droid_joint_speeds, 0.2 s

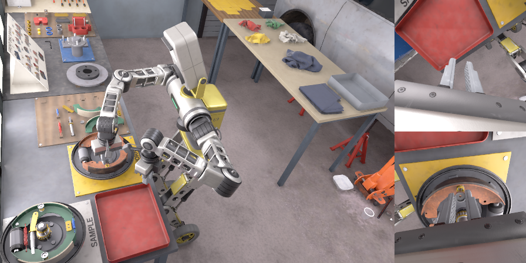R joints 100 -14 -95 57 -77 89 -27, 442 136 128, 0 0 -100, 99 15 0, 19. L joints 147 76 -121 117 -68 106 -9, 329 343 234, 0 0 -100, -76 -65 0, 19. Torso joints 364. Base. Camera 572 998 1165, -38 -62 -68, -91 36 18

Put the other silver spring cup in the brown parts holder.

[0.17, 0.52, 0.10, 0.60, 0.08, 0.10, 0.09, 1.00, 0.00, 0.00, 0.00, 0.00, 0.00, 0.00, 0.00, 0.83, 0.000, 0.000, 0.000, 0.00]
